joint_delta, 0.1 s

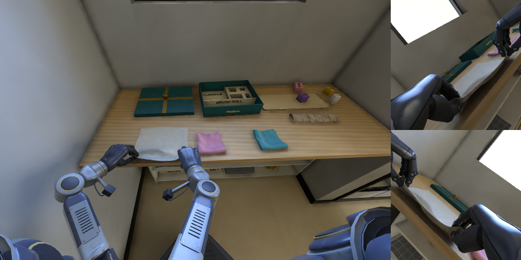R joints -102 77 128 112 34 -35 -110, 443 33 873, 52 15 -84, 81 23 54, 0, tips 16 46 121, 21 57 126, 4 54 124, -12 51 122, -28 53 110. L joints 43 -1 -9 108 61 -73 -61, 464 241 869, 45 -28 -85, -76 38 -53, 0, tips 15 -43 123, 21 -55 126, 4 -53 125, -12 -49 121, -27 -51 109. Torso joints 555. Base. Camera 111 -3 1415, 67 -4 -74, -5 -100 0

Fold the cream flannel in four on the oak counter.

R503494498497506496501500t501512495i500487495m500498499r500500500l500500500 L499509499492502497501501t500495499i499506498m500502499r500500500l500500500 B500500500
